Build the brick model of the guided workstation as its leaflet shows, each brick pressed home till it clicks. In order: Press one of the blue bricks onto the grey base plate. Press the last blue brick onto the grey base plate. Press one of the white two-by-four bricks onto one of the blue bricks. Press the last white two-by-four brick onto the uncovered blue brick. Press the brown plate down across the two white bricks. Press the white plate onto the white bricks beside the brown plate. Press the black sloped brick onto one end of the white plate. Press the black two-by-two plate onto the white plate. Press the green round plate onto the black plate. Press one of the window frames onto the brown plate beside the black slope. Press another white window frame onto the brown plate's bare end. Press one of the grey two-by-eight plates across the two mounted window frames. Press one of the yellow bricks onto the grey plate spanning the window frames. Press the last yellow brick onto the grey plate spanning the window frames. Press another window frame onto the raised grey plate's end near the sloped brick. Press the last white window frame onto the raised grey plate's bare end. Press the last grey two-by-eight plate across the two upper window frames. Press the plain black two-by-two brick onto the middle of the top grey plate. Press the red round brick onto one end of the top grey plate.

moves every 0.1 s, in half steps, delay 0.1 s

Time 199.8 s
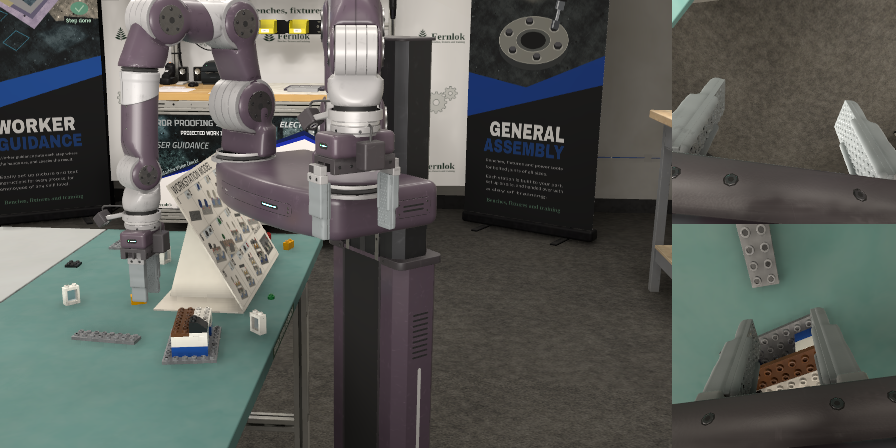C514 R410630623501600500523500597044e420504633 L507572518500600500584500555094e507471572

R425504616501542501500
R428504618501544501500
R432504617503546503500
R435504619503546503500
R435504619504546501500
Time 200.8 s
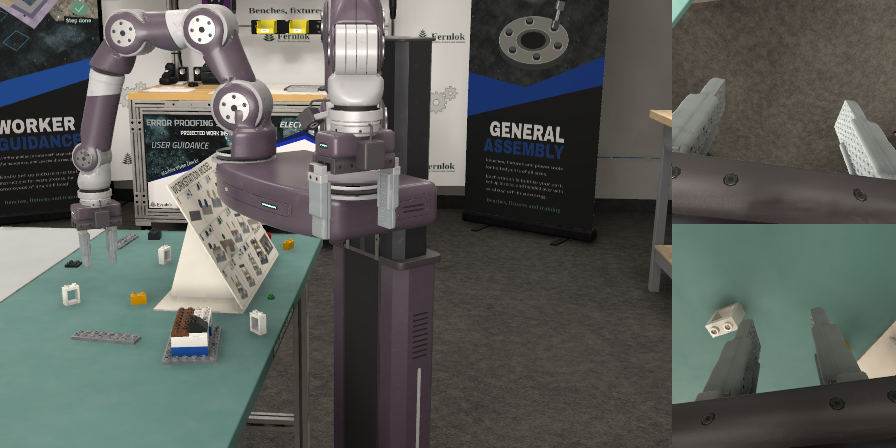C514 R373633683501600499587500548044e399511678 L507572518500600500584500555094e507470572

R434504618503544503500
R436504615503540500500
R436502615503538500500
R435502614504536501500
R439506609504532501500
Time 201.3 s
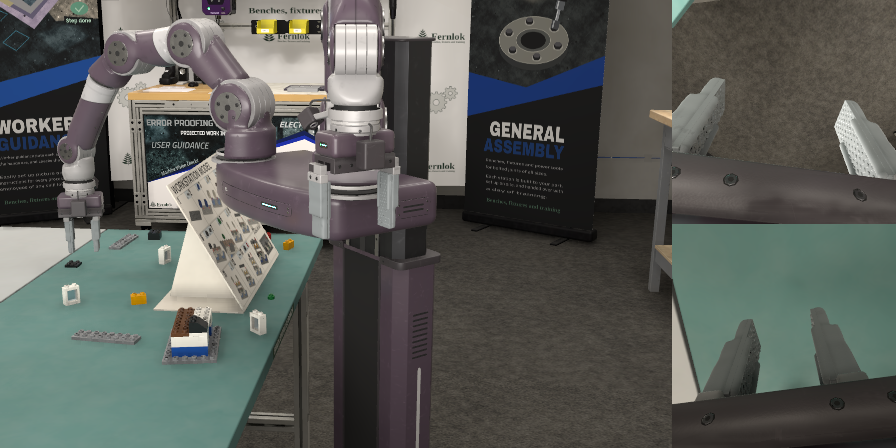C514 R355634714501600499599500512044e394522695 L507572518500600500584500555094e507470572

R444510600501528501500
R454518580501520501500
R473528551503512503500
R487526526503508503500
hold
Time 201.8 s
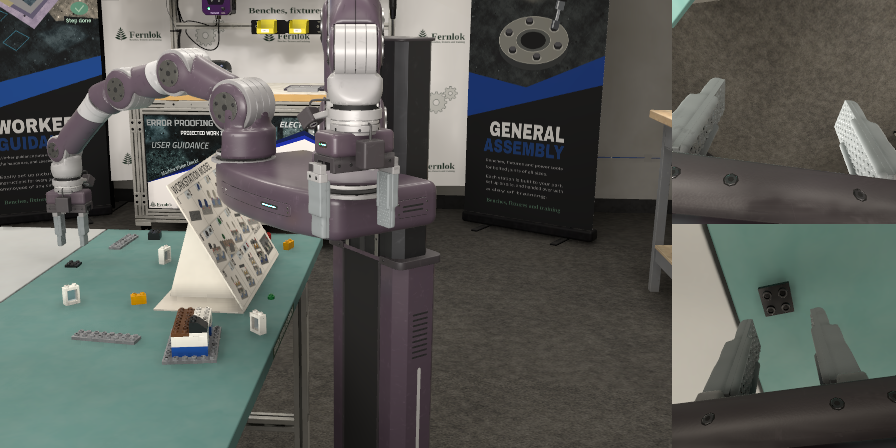C514 R342639736501600499600499491044e390542706 L507572518500600500584500555094e507470572

hold
hold
hold
R500522497500496500485
R498542496500490500500
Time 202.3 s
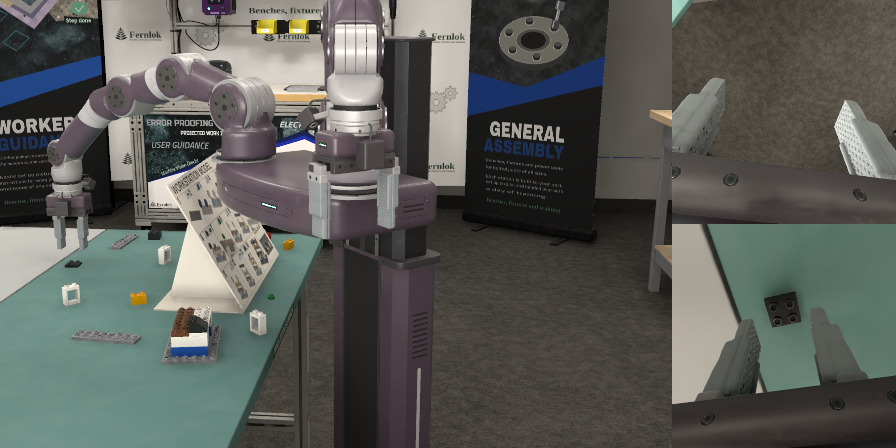C514 R341640738500600500599500489044e390544707 L507572518500600500584500555094e507470572

R500538497
R500520500
R500512500
R501510499e497504500
R501508499e496500502 Le500500503
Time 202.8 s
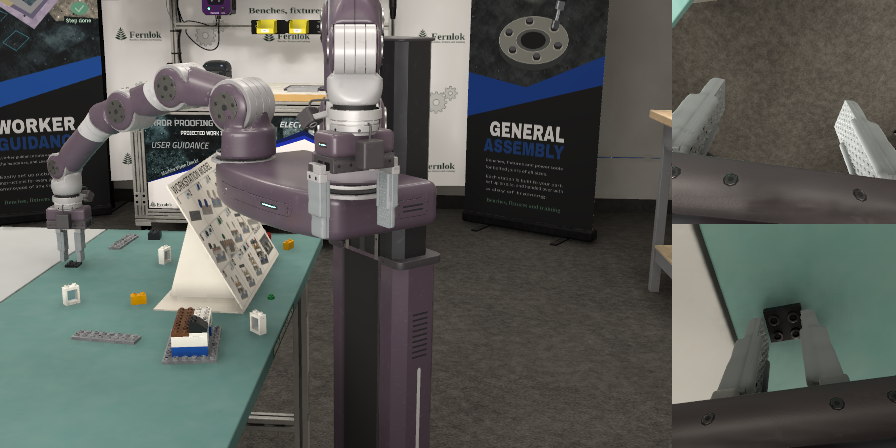C514 R341648737500600500600500493029e389552707 L507572518500600500584500555094e507470572

R501506499e497500500
R500502500
hold
hold
R503502500500500500471
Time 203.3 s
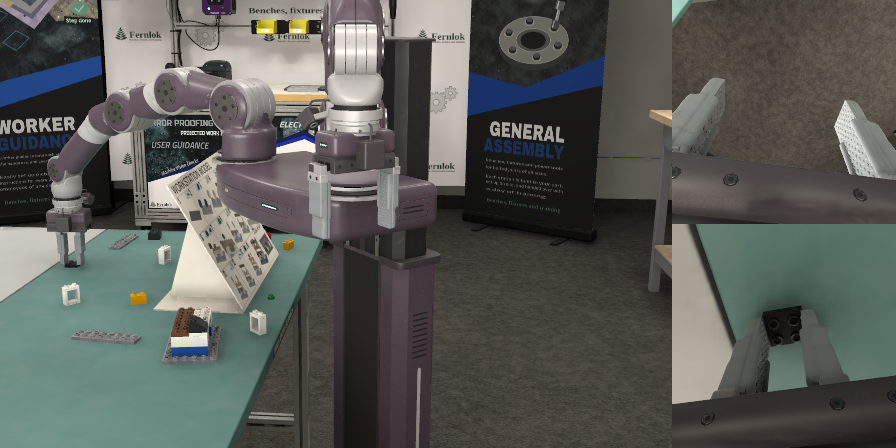C514 R341650737500600500600500493029e389553707 L507572518500600500584500555094e507471572

hold
hold
hold
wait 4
R503498497
R505472491500502500500
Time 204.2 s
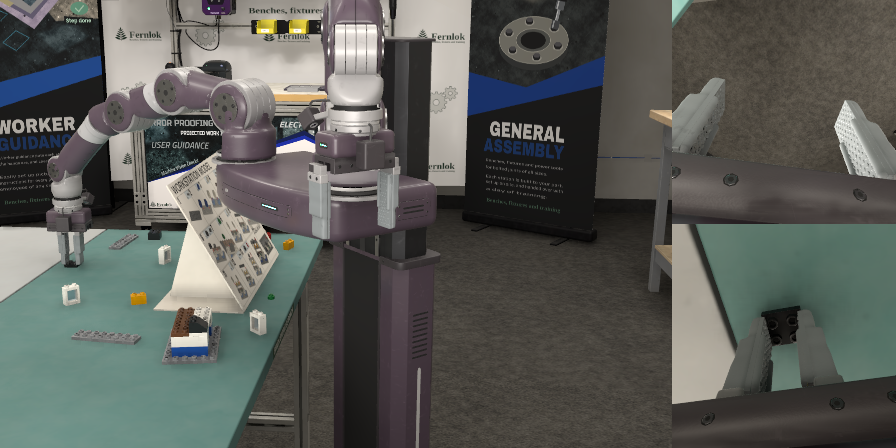C514 R341650737500600500600500493025e389552707 L507572518500600500584500555094e507471572

R508442480500504500500
R520434445500512500500
R534444406500520500500
R541462383499526499500
R545478376497530497500
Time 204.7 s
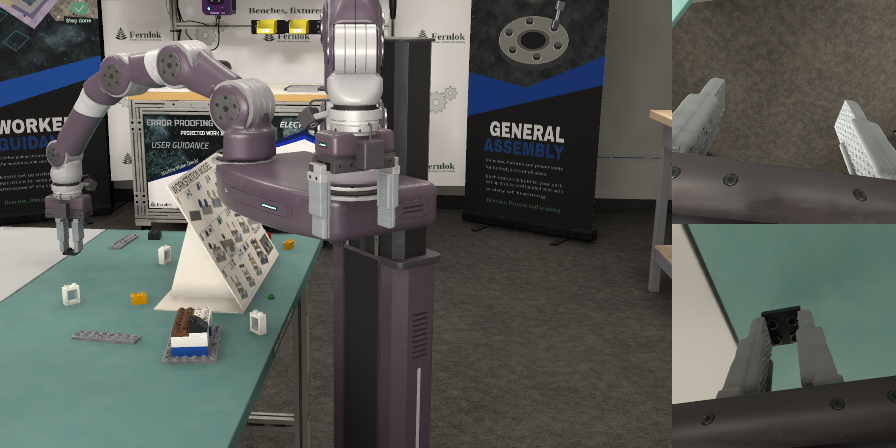C514 R345637723499600501598501482025e389533701 L507572518500600500584500555094e507471572

R546490375497532497500
R545492376499534499500
R545490373499536499500
R545490373497536500500
R546490375497538500500
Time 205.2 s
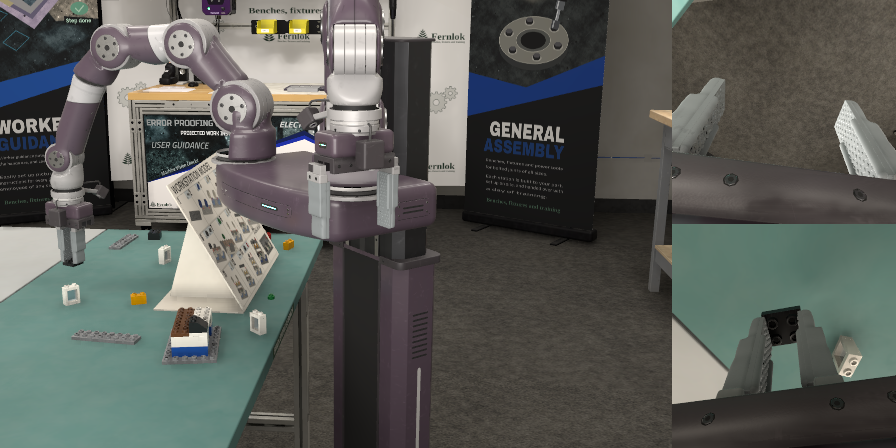C514 R357635690500600501588501453025e391517683 L507572518500600500584500555094e507471572

R546490375497540500500
R545492373496540499500
R545492376496538499500
R546492375499540499500
R545490376499540499500
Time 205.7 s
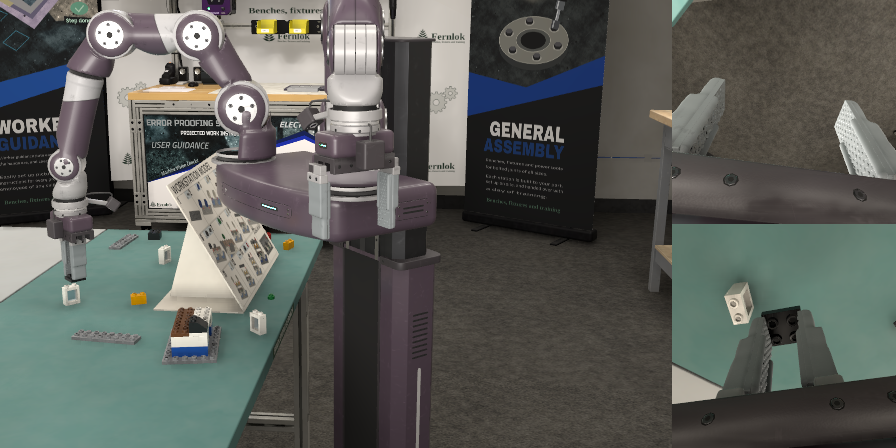C514 R369632656499600501565501424025e394511661 L507572518500600500584500555094e507471572

R546490375496538499500
R546490375496538499500
R545490373496538499500
R545492376497534500500
R546492375497532500500
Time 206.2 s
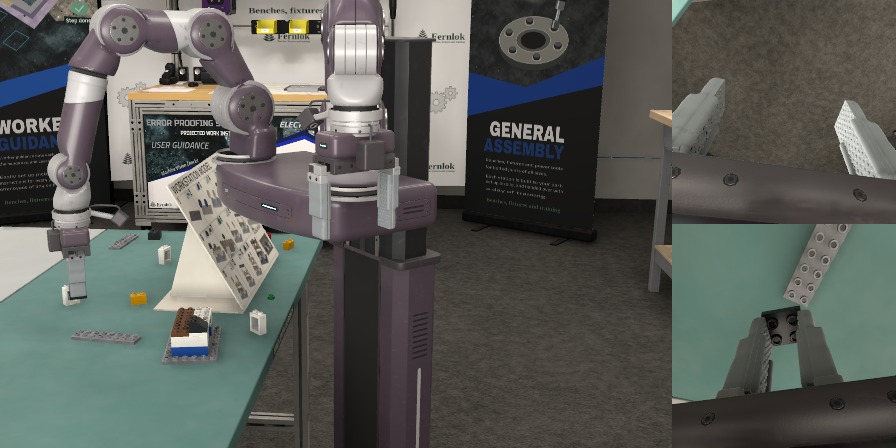C514 R380630623499600501534501406025e402508638 L507572518500600500584500555094e507471572

R546490377496530499500
R542490385496526499500
R538492399497522497500
R530492419499516499500
R521494444497510500500
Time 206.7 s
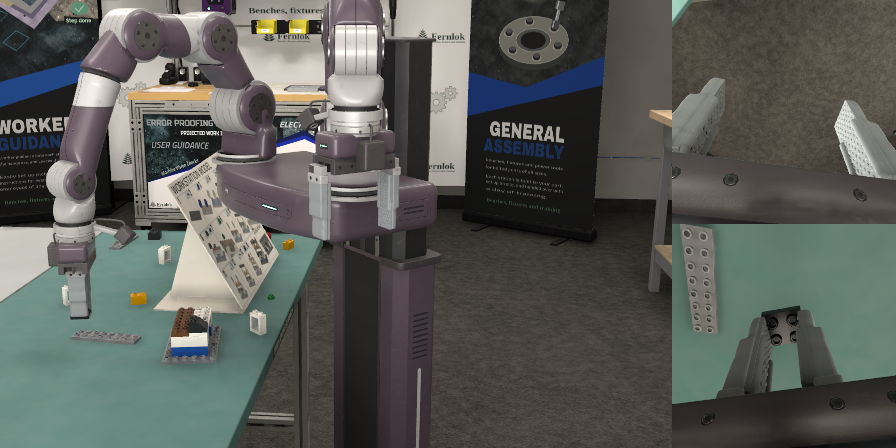C514 R390628593500600501511501401025e413510620 L507572518500600500584500555094e507471572

R513496468497506500500
hold
hold
hold
hold
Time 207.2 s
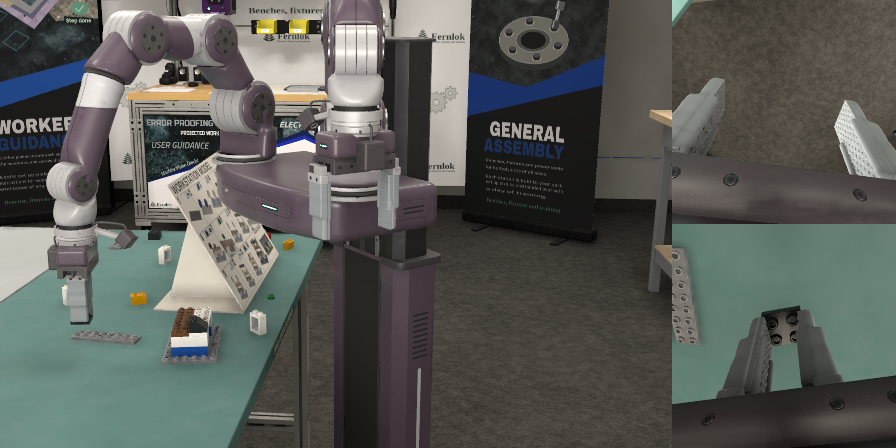C514 R392628587500600500508500400025e415511616 L507572518500600500584500555094e507471572

hold
B493500500
B480501500
B466502500
B454502501
B445502501
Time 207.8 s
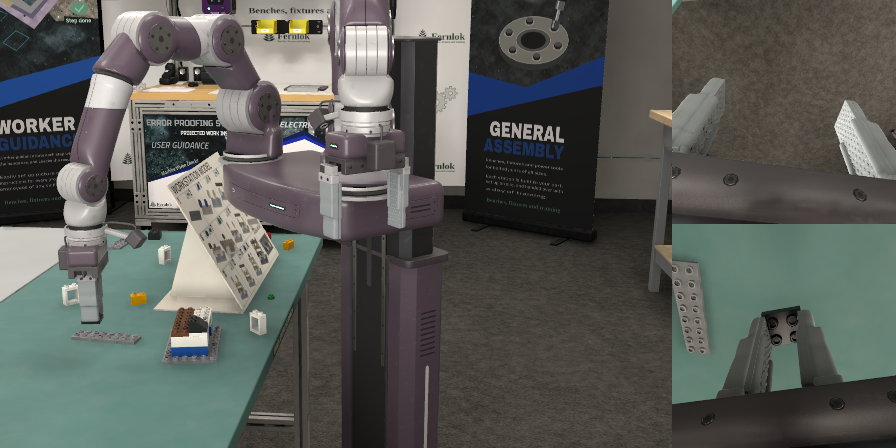C514 R398629591500600500508500400025e423511620 L513572521500600500584499555094e514471577

B440502501
B439502501
B441502501
R499500501 B448502501
B457502501
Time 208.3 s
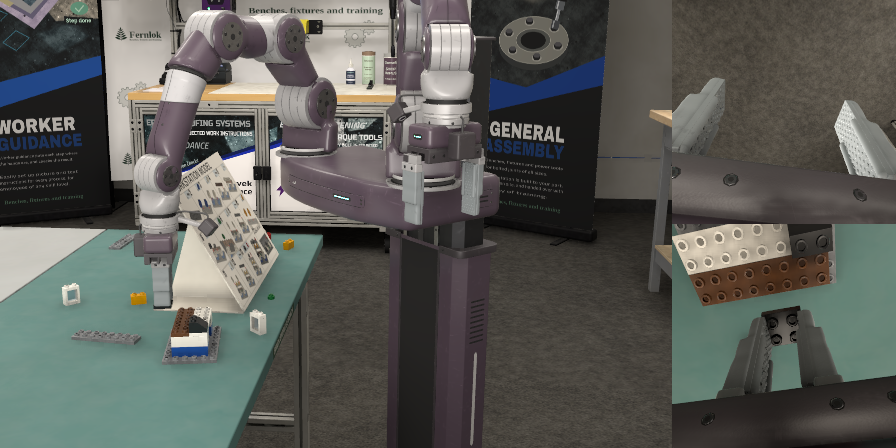C514 R426628608499600500508500400025e449511636 L541572539500600500584500555094e541471593

B469502500
B483501500
hold
hold
hold
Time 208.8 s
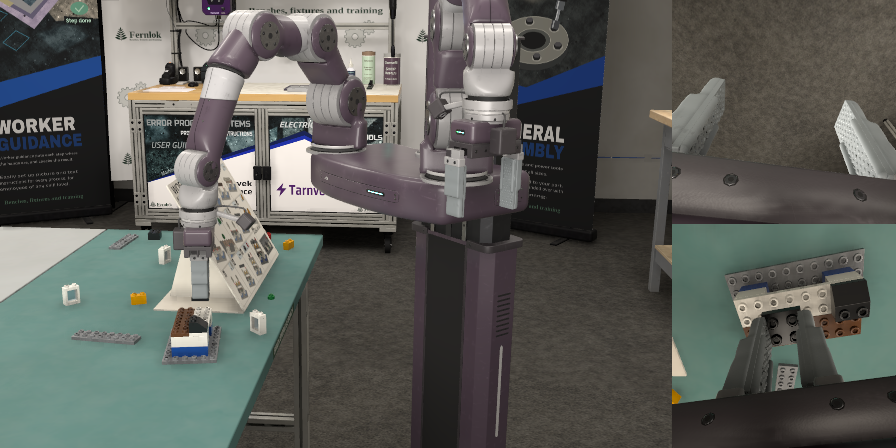C514 R439628615499600500508500400025e461511644 L554572546500600500583500555094e553471600

hold
hold
R509514508
R509530511
R505524507
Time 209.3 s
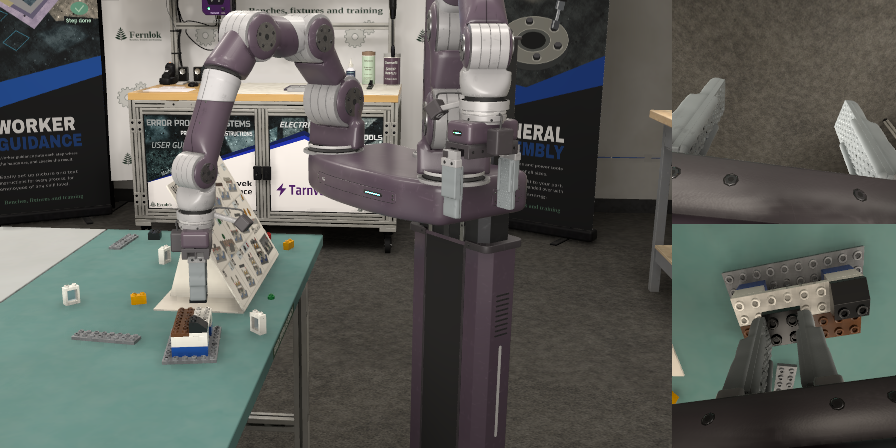C514 R439629615500600500508500400025e461512643 L553572546500600500583500555094e553471601

hold
hold
hold
hold
R501504501
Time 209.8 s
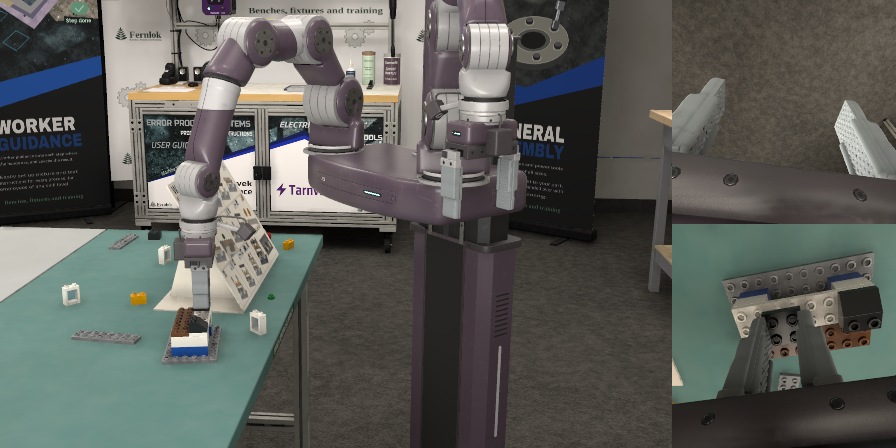C514 R439632616500600500508500400025e460514643 L553572546500600500583500555094e553471600

R500510500
R500512500500502500500
R501512501
R500508503
R500504503
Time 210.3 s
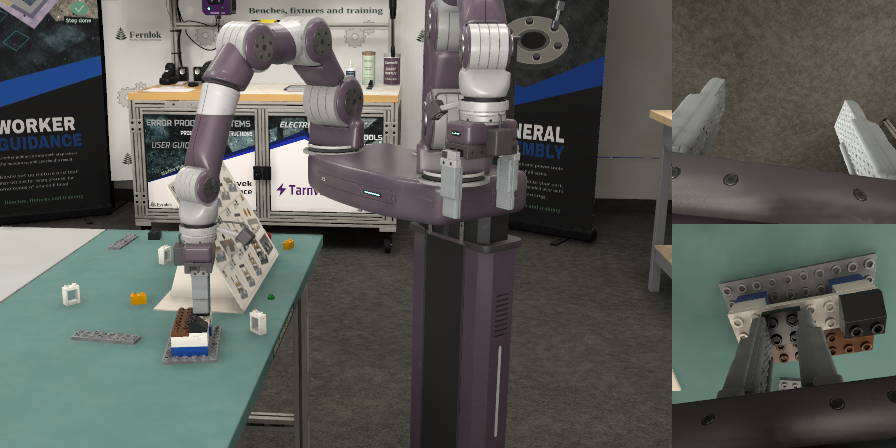C514 R439635616500600500507500400025e460516642 L553572546500600500583500555094e553471600

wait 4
R502500504
hold
hold
hold
R502506504500500497500
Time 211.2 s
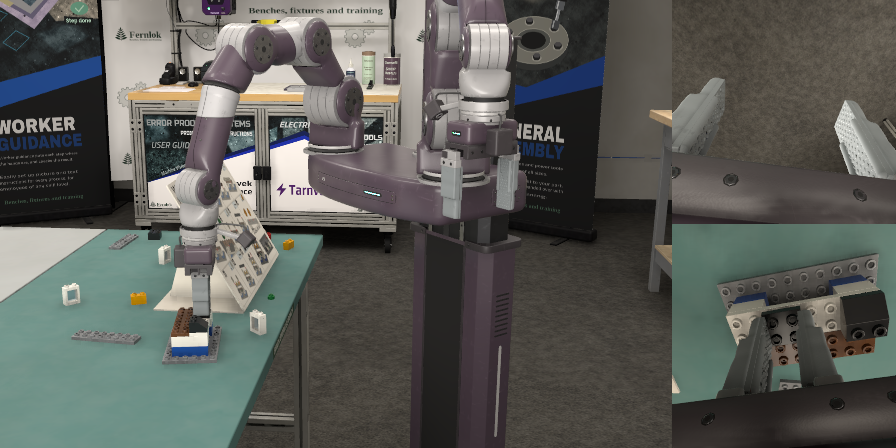C514 R439636616500600500507500400025e459517642 L553572546500600500583500555094e553471600

R502512504
R502516504
R502516504
hold
hold
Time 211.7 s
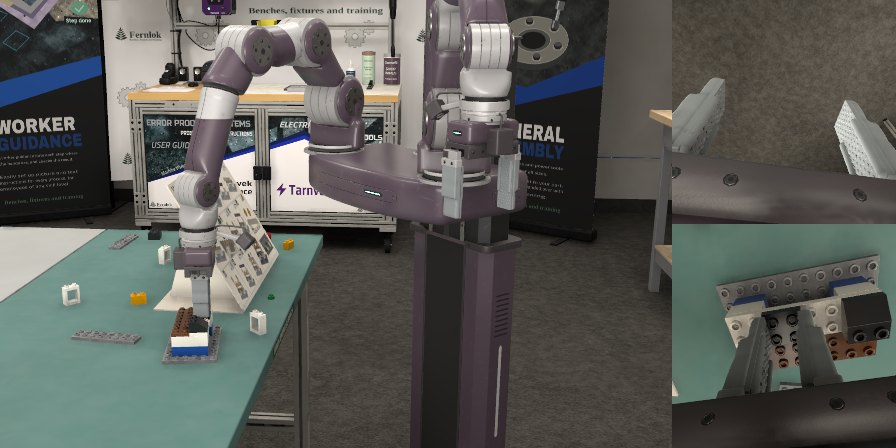C514 R439637616500600500507500400025e459518642 L553572546500600500583500555094e553471600

R502506504
R502498504
hold
hold
hold
hold
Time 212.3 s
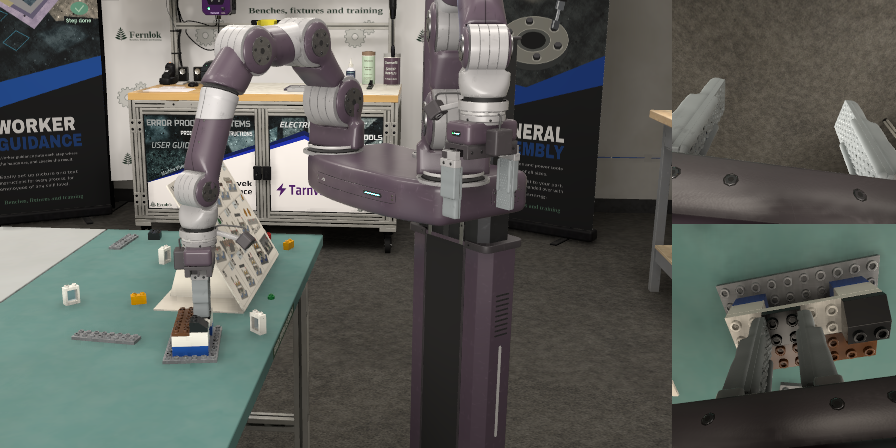C514 R439637616501600500507500400025e459517642 L553572546500600500583500555094e553471600

R500498503500500500519
hold
hold
hold
R505484507
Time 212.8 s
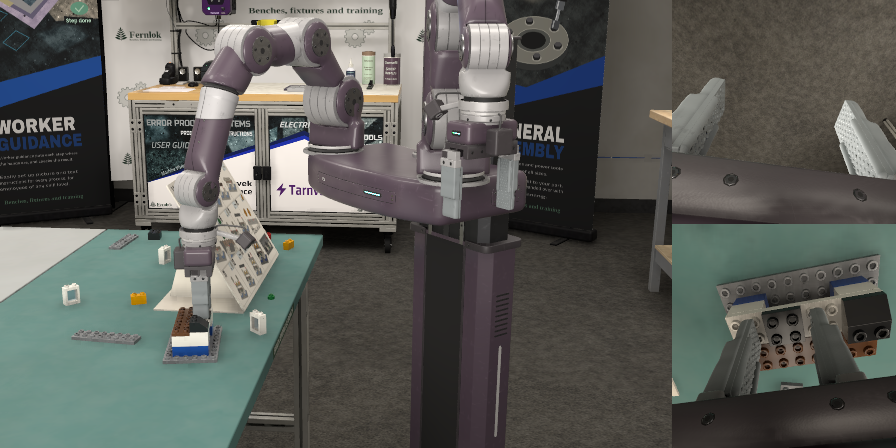C514 R439637616501600500507500400044e459517642 L553572546500600500583500555094e553471600

R506460517500502500500
R518452546499506501500
R534464582499514501500
R545480608500520500500
R550492618501522499500
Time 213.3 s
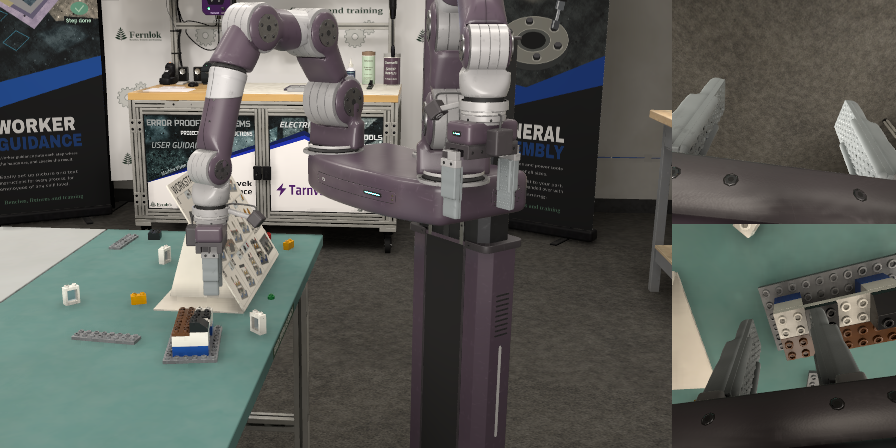C514 R444628628500600499500499400044e462507648 L553572546500600500583500555094e553471600

R548498619501524499500
R547500618501526499500
R545504614501526499500
R543506604501524499500e481498539 Le500502500
R542512597500522500500e465506533
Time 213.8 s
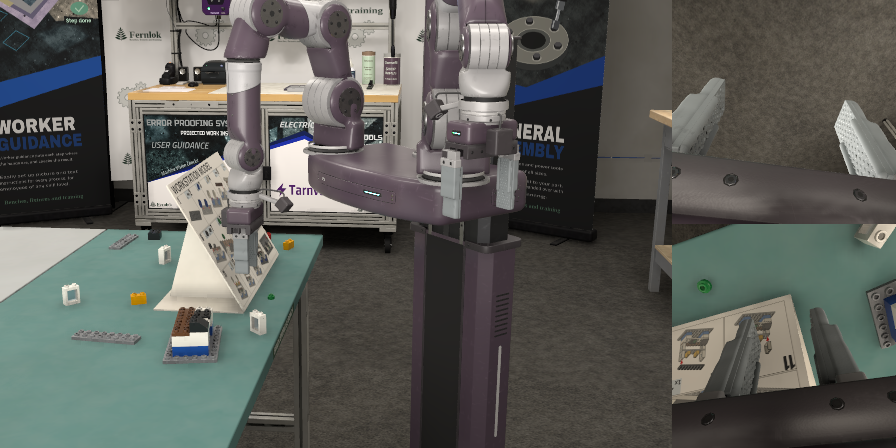C514 R457628659500600500478500403044e464501663 L553572546500600500583500555094e553471600

R538530586501518499500
R529548572503516500500
R519552544501510501500
R509546519501506501500
R503528506
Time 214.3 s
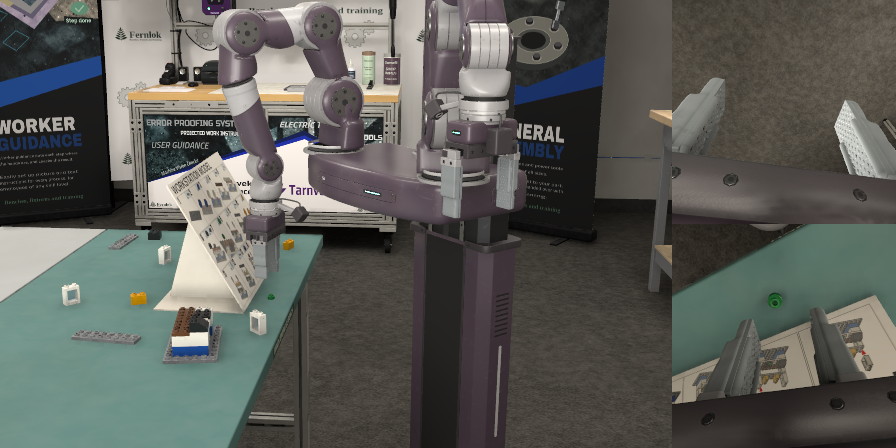C514 R465638676500600499465499406044e453510671 L553572546500600500583500555094e553471601

hold
hold
hold
hold
hold
R497500500
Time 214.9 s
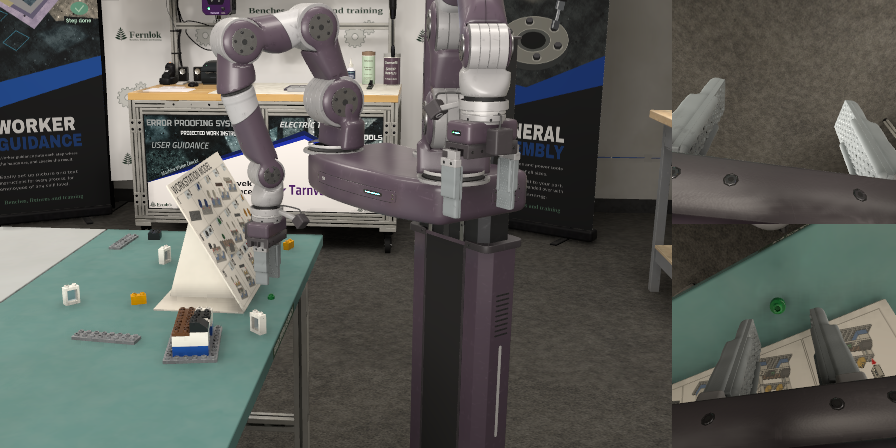C514 R465640677500600500464500407044e452514670 L553572546500600500583500555094e553471601

hold
R500500500
hold
hold
R503520508500500500470
R506540514
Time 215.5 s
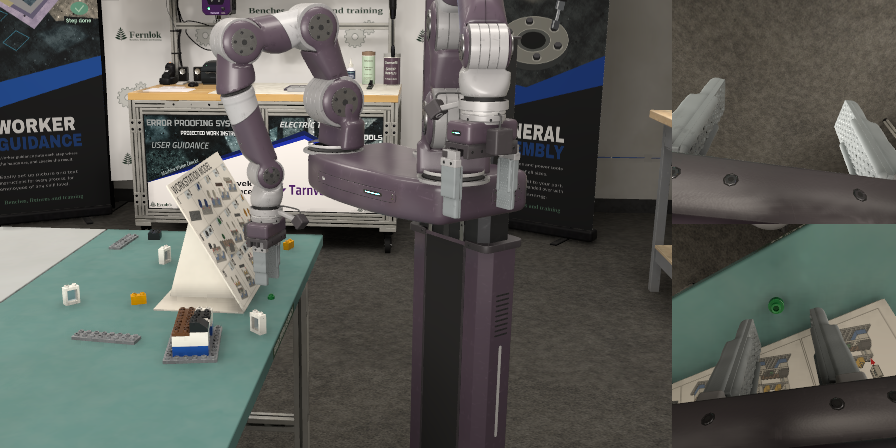C514 R465641676500600500464500407041e452514670 L553572546500600500583500555094e553471601

R505534510
R500518503
R501512501
R501510501
R500508500
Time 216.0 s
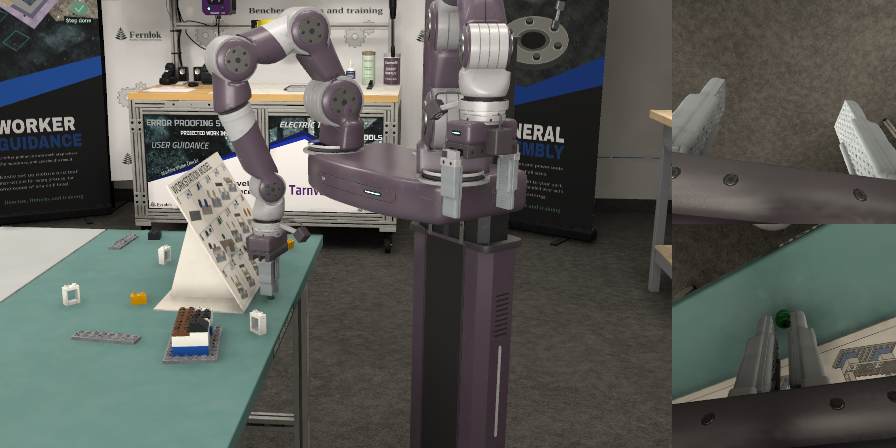C514 R466648678500600500464500407014e449523671 L553572546500600500583500555094e553471601

R500508500
hold
hold
hold
R499502501500500500486
hold
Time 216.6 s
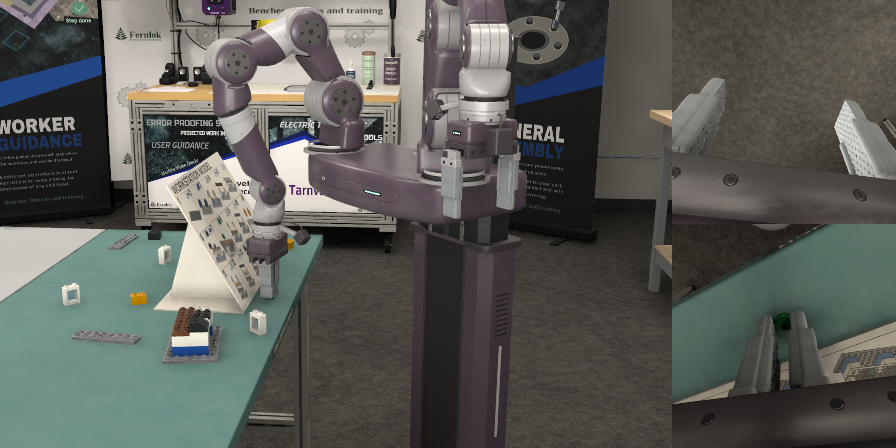C514 R466649678500600500464500407014e449524670 L553572546500600500583500555094e553471601

hold
hold
R499488499
R497458494500502500500
R489436471500508500500
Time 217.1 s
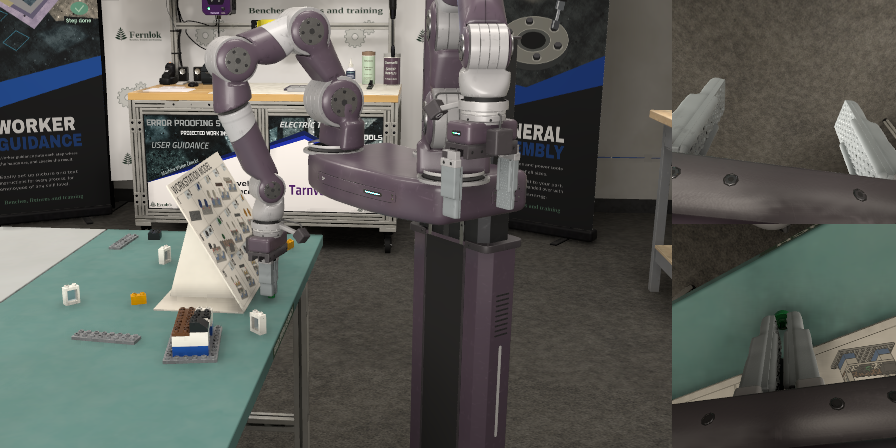C514 R465647678500600500464500407008e449523670 L553572546500600500583500555094e553471601

R477434433499518499500
R466446404499526499500
R458462389499532499500
R453474382499534499500e515476438 Le500502500
R452478383499536499500e509488446
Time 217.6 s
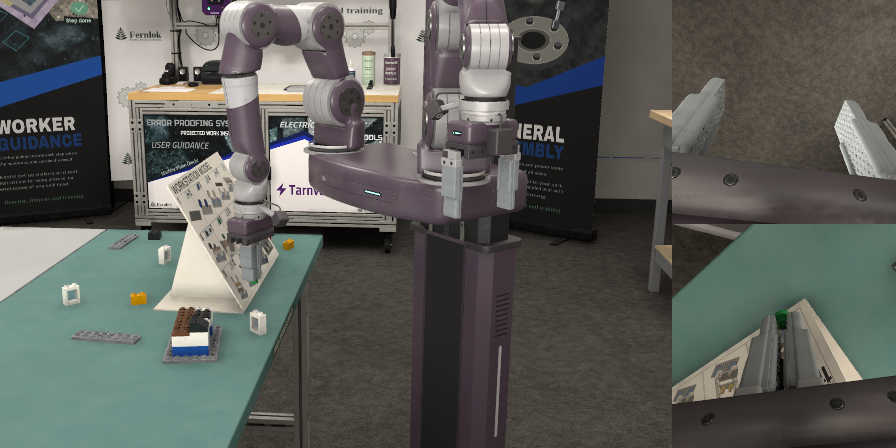C514 R457633656500600500445500417008e459506660 L553572546500600500583500555094e553471601

R453480385499536499500e509496454
R456478382500536500500e509502457
R459480387499532501500e507510460
R459486396497526500500e501516463
R469500421497518500500e496526472
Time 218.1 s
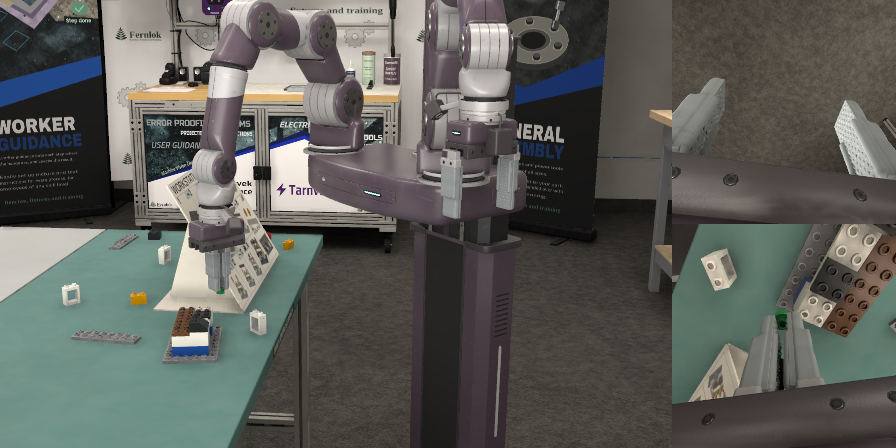C514 R444628625500600501422501438008e461506647 L553572546500600500583500555094e553471601

R481516450497510500500 Le498496496
R490518475499504501500
R497510492499502501500
hold
hold
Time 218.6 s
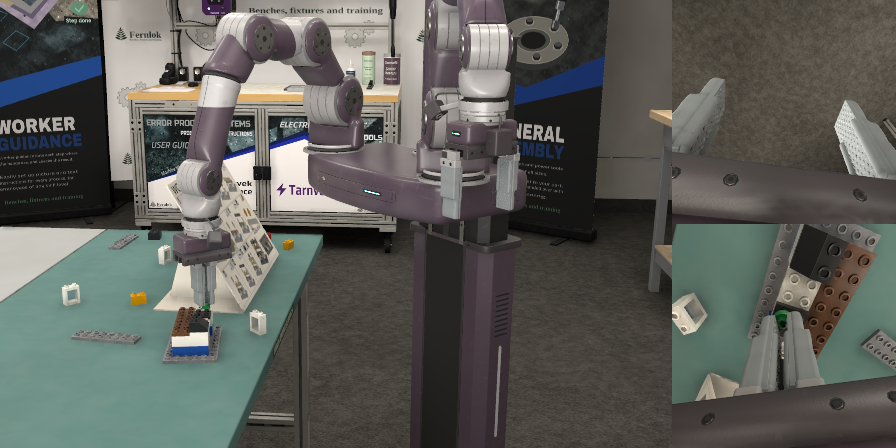C514 R440631615500600500417500444008e460512641 L553572546500600500583500555094e553471600

hold
hold
R499502504500500497500
R499506504
R500508503
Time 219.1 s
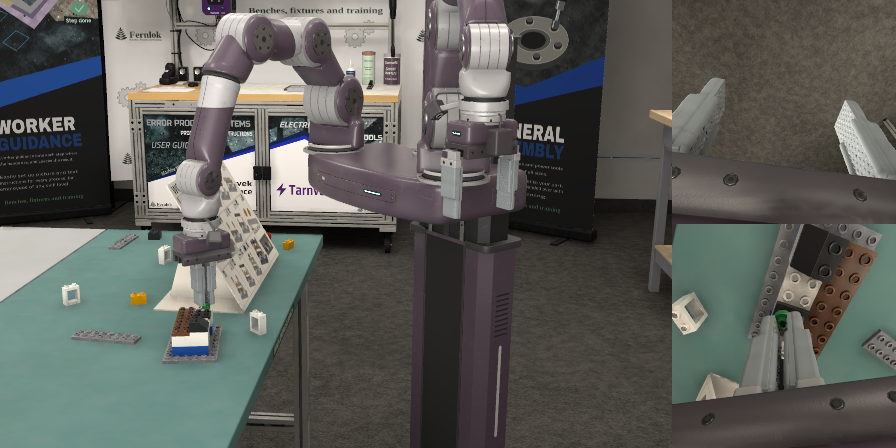C514 R440632615501600500417501444008e460512641 L553572546500600500583500555094e553471601

R500506503
R502504504
R502504504
R501502501
hold
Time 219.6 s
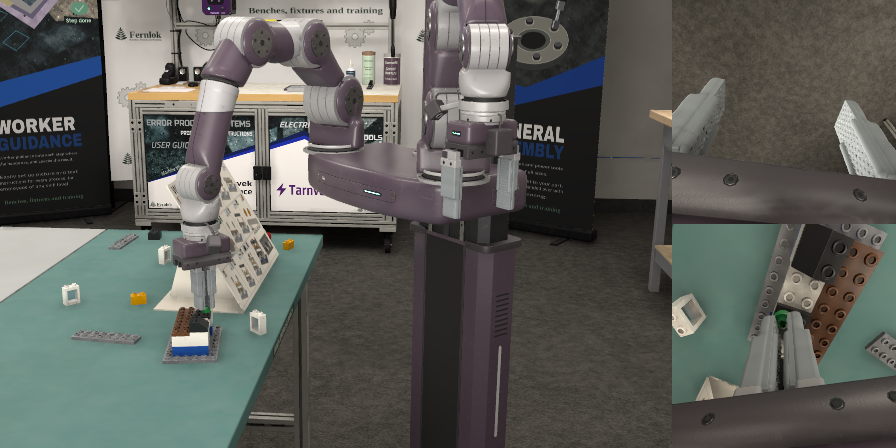C514 R440634616501600500417501444008e459514641 L553572546500600500583500555094e553471601

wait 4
R502498504
hold
hold
hold
R501496501
R501494501
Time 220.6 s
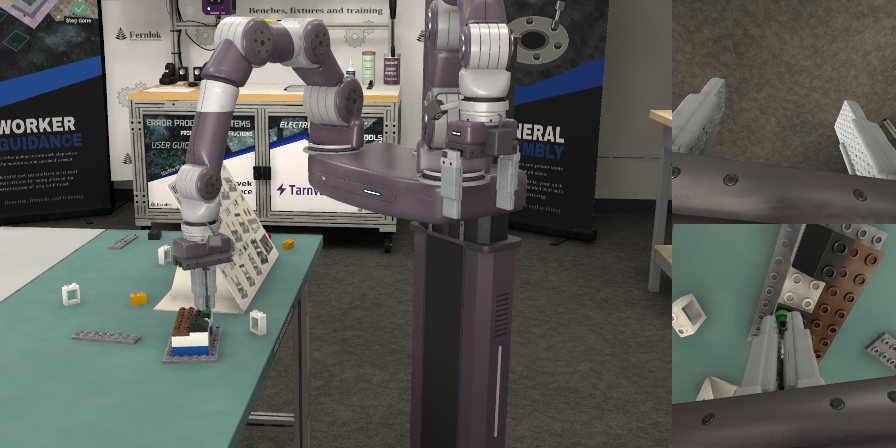C514 R440634616501600500417501444008e459514641 L553572546500600500583500555094e553471601

hold
R500498503
R499502501
R499504501
R500506503
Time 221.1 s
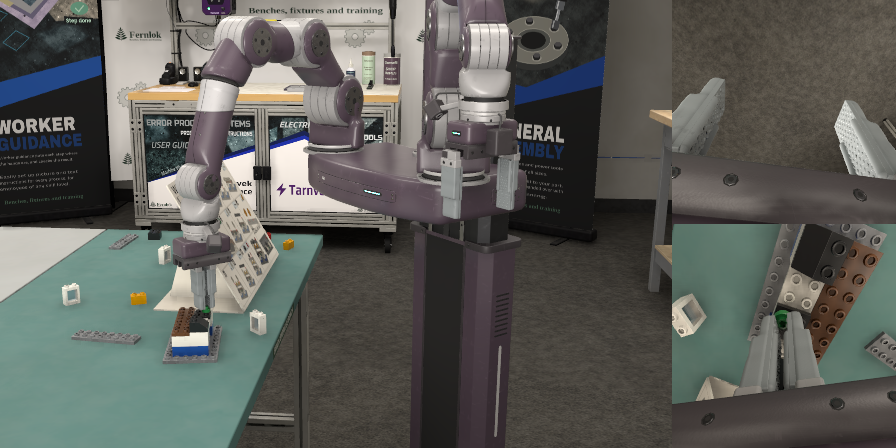C514 R440633615501600500417501444008e459514641 L553572546500600500583500555094e553471601

R501508501
R501510501
R502512504
hold
hold
